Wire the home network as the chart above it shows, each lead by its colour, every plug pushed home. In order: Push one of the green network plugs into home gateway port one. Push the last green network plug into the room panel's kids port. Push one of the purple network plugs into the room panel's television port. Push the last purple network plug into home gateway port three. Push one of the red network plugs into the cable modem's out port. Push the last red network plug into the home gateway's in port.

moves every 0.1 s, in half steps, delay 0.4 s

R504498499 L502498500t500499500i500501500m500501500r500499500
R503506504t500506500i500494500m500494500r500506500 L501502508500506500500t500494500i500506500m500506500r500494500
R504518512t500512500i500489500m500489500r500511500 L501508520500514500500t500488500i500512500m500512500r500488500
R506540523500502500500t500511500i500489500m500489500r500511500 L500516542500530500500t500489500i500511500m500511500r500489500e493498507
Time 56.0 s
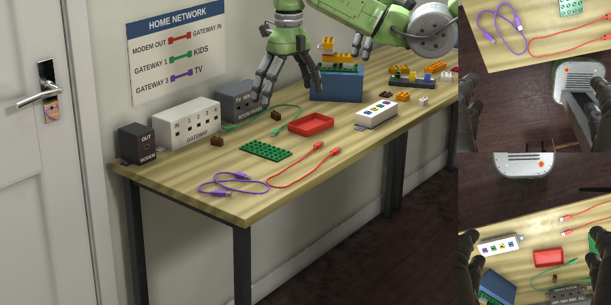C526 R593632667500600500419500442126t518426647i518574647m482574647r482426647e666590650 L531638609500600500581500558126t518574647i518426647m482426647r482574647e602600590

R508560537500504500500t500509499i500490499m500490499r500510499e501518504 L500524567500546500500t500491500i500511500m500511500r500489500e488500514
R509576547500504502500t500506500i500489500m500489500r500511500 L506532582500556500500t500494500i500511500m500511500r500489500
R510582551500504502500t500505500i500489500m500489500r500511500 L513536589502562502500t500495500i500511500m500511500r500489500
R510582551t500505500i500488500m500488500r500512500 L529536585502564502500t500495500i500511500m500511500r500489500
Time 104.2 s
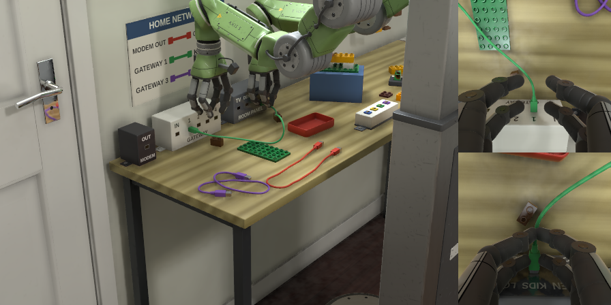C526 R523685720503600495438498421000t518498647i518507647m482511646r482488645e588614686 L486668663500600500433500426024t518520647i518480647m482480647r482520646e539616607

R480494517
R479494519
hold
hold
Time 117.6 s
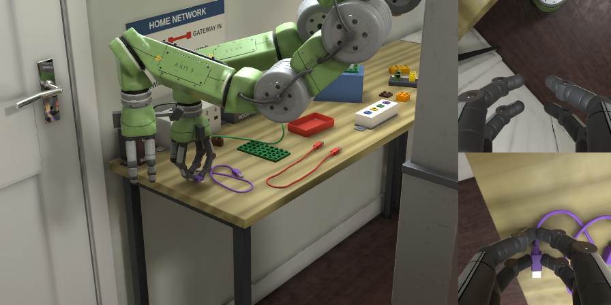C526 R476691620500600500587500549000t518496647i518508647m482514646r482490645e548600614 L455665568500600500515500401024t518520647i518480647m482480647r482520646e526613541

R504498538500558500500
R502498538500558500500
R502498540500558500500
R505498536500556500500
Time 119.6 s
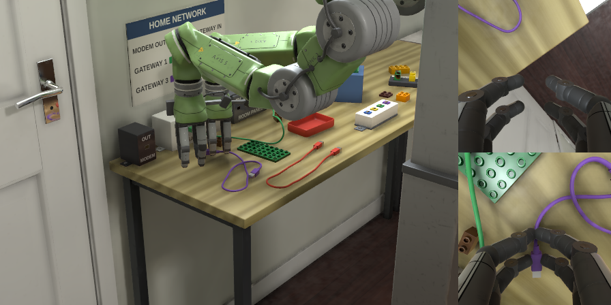C526 R493690653500600500503500400000t518496647i518507646m482514646r482490645e565610625 L483671598500600499521499402024t518520647i518480647m482480647r482520646e535613540

R555498516500558500500 L520502515502498498500
R555498518500556498500
R553500516500554498500
R542498512502542500500
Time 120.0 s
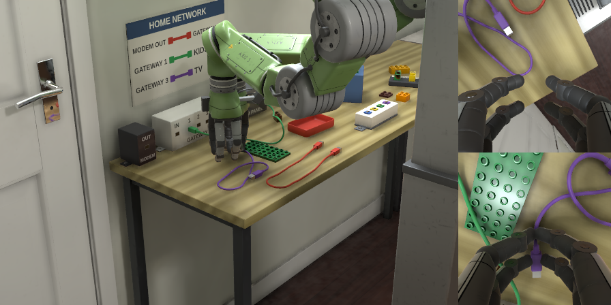C526 R504690657500600500463500407000t518496647i518507646m482514646r482490645e574614624 L498673608499600500522500403024t518520647i518480647m482480647r482520646e536612541

R529498508502528500500
R514500502500514500500
hold
R502500500
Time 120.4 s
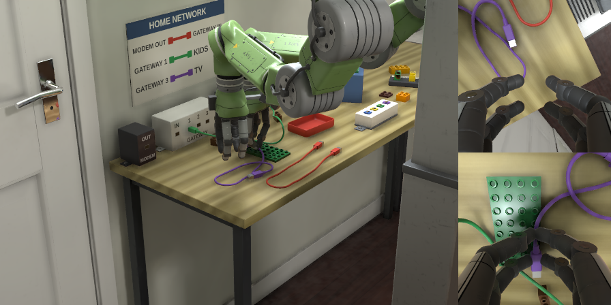C526 R515690660500600500430500429000t518496647i518507646m482514646r482490645e582617622 L500673609500600500523500403024t518520647i518480647m482480647r482520646e536612541

hold
hold
hold
R500498498
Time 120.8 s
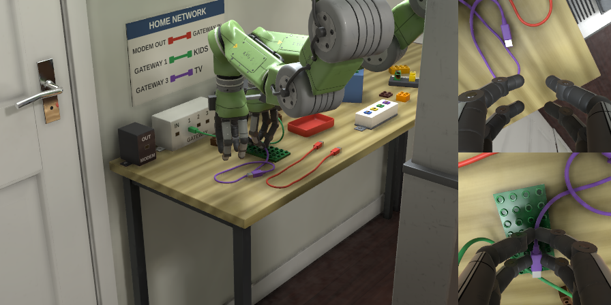C526 R517690661500600500424500435000t518496647i518507646m482514646r482490645e584617622 L500673609500600500523500403024t518520647i518480647m482480647r482520646e536612541

Ri500454462 L500500498
hold
hold
L502498498
hold
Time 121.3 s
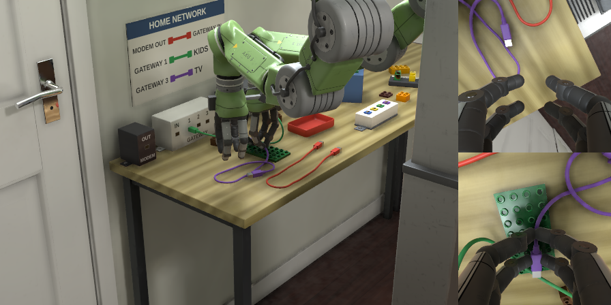C526 R517690661500600500424500435000t518496647i518507646m482514646r482490645e583617622 L500673609500600500523500403024t518520647i518480647m482480647r482520646e536612541

R498496500 L505500503500498500500
R491494507500498500500 L512504512500494500500
R482490517500494500500 L523510531500486500500
R475490524500492500500 L536516549500478500500
R477492524500494500500 L546520562500472500500
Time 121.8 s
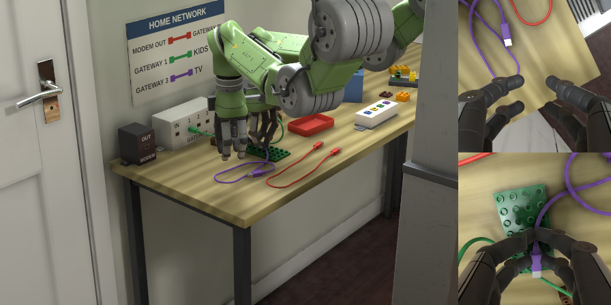C526 R517690661500600500424500435000t518496647i518507646m482514646r482490645e583617622 L499673609500600500524500403024t518520647i518480647m482480647r482520646e536612541

R484494516 L548520566500470500500
L543516558500474500500e494504541
R500498500e496494503 L532510542502480500500e498508525
L519506521502488500500e498506516
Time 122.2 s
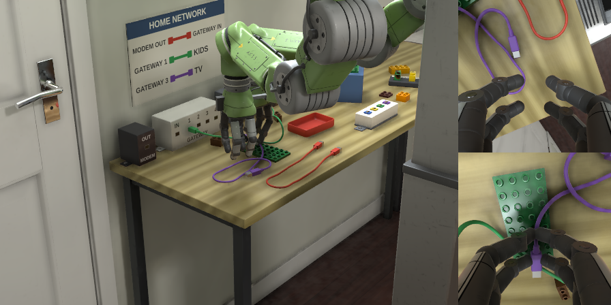C526 R513688665500600500427500432000t518496647i518507646m482514646r482490645e578615626 L506676618500600499537499407024t518520647i518480647m482480647r482520646e534612547

Le499498508
hold
hold
hold
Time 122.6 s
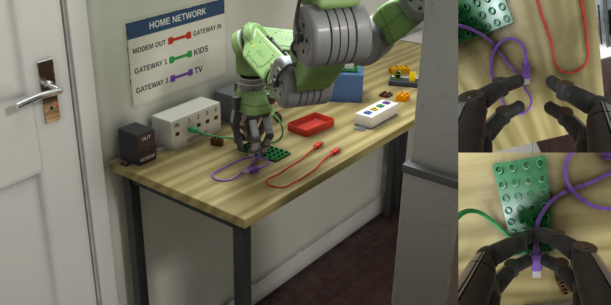C526 R512688666500600500427500432000t518496648i518507646m482514646r482490645e577614626 L513679628500600500551500414024t518520647i518480647m482480647r482520646e534613554

L502500500
L504502501t500498500i500502500m500502500r500498500
L507512507t500495498i500507498m500507498r500494498
L512528514500502500500t500499500i500502500m500502500r500498500
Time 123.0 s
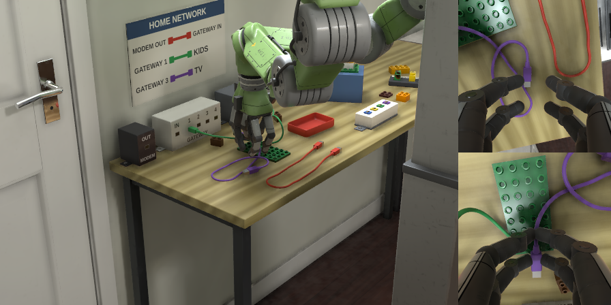C526 R512688666500600500427500432000t518495648i518507646m482514646r482490645e577614626 L513679628500600500551500414024t518520647i518480647m482480647r482520646e534613554

L519544521500504500500
L522556525500504502500i500498501m500498501
L517550518
L507540509502502500500
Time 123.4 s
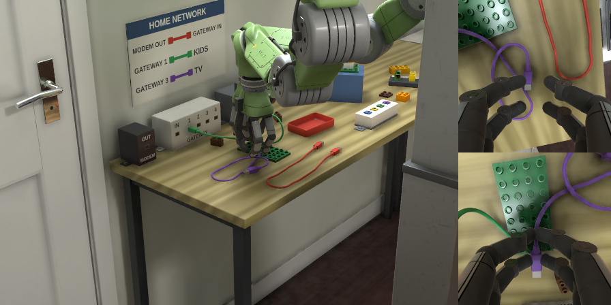C526 R512688666500600500427500432000t518495648i518507646m482514646r482490645e577614626 L514682630500600500550500414017t518517646i518484646m482484646r482517646e534613556

R502498498 L504526501
L502516498
hold
hold
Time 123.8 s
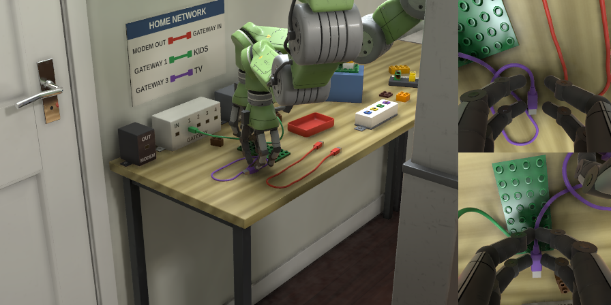C526 R512688666500600500427500432000t518495648i518507646m482514646r482490645e577614626 L517692634500600499549500413020t518518647i518482647m482482647r482518646e534615560

hold
L500498498505500491500t500497500i500503500m500502500r500498500
L497496496510500484500t500495500i500505500m500505500r500496500
L495496497513500478500t500495500i500506500r500496500
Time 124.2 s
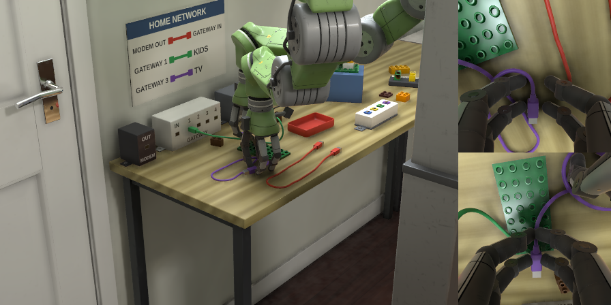C526 R512688666500600500427500432000t518495648i518507646m482514646r482490645e577614626 L517694634500600500548500412020t518519647i518482647m482482646r482518646e534615560

L497496496511500480500t500495500i500506500m500505500r500495500
L498496498508500487500t500495500i500506500m500505500r500495500
Lt500495500i500506500m500500499r500501500
Lt500495500i500506500m500500499r500501500
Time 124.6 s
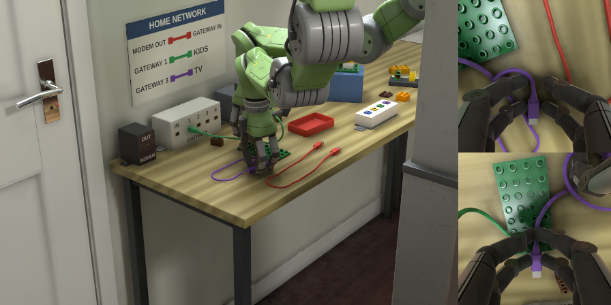C526 R512688666500600500427500432000t518495648i518507646m482514646r482490645e577614626 L517694634509599505548500412012t518514647i518486647m482485647r482515646e532615558

Lt500495500i500506499
Lt500494500i500507499
Lt500493499i500508499
Li500506498r500499499
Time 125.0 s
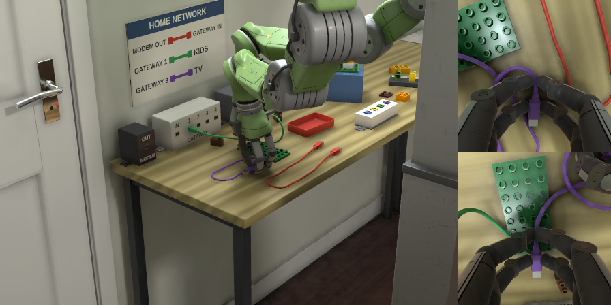C526 R512688666500600500427500432000t518495648i518507646m482514646r482490645e577614626 L517693634515598509548500412001t518509647i518492648m482486646r482515647e532616557

Lt500483491i500525486m500521491r500477490
Lt500471481i500541469m500538477r500461476
Lt500463472i500550455m500546465r500453465
Lt500465474i500548457r500455466
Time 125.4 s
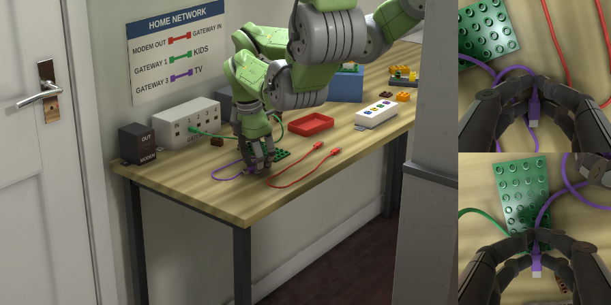C526 R512688666500600500427500432000t518495648i518507646m482514646r482490645e577614626 L517693634515599509548500412000t518506648i518493649m482486646r482515647e532616557

Lt500466474
hold
hold
hold
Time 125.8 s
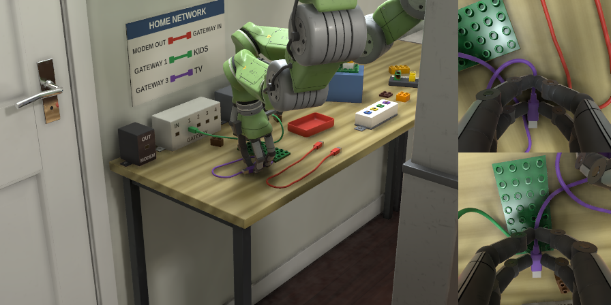C526 R512688666500600500427500432000t518495648i518507646m482514646r482490645e577614626 L517693634515598509548500412000t518503646i518494648m482487646r482510645e532616557

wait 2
R502496498 L502496498
R502484500500498500500 L499484496498504502500
R504468499 L497464492497512507500
R512446502500498500500 L486438486494524511500
R521432505500496500500 L477418479492538517500
R527422508500492500500 L468408474493548519500
R533420507500490500500 L466408473495554519500
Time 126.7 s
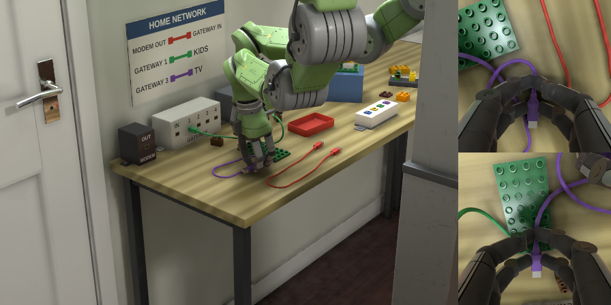C526 R512686666500600500427500431000t518495648i518507646m482514646r482490645e577614626 L516692633514599508547500412000t518503646i518494648m482487646r482510645e532615556

R537430505500490498500 L464418473496554513500
R536442501500492498500 L468432476499554506500
R535460493 L475452483498554500500
R534474483 L482470489498554500500
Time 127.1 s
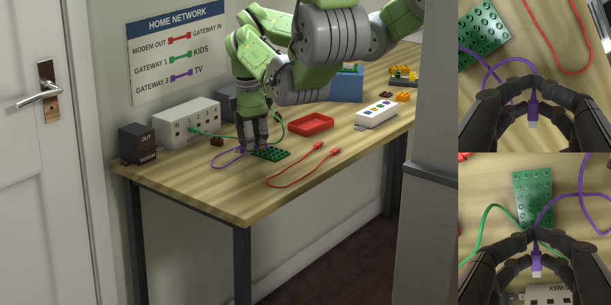C526 R516672668499600500430500428000t518495648i518507646m482514646r482490645e582611625 L511675629504600501521501402000t518503646i518494648m482487646r482510645e533612554

R535484479 L483478492498554500500
R537486476 L487482494500554500500
R537486476 L489482494500554500500
R533486479 L489484494500550500500
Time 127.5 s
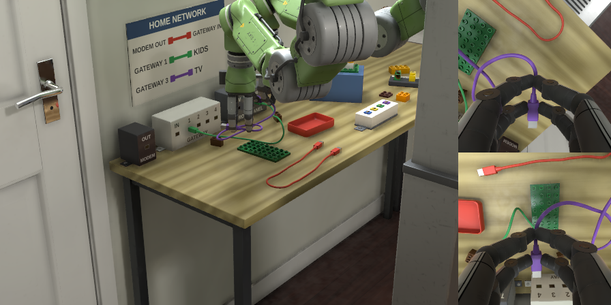C526 R523662667500600500433500425000t518495648i518507646m482514646r482490645e587610622 L505663625500600500482500402000t518503646i518494648m482487646r482510645e532610553

R526490484 L489486494500538500500
R519494489 L493492495500526500500
R509496493 L497496496498514502500
hold
